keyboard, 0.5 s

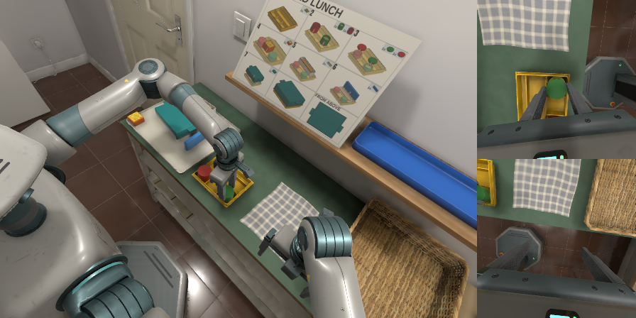R 186 637 129, 0 100 0, 72 0 -69, 128. L 45 767 424, 7 100 -3, -54 1 -84, 52. Base. Camera 825, 9 80 60, 99 -11 0

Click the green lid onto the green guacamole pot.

L> r20 x10
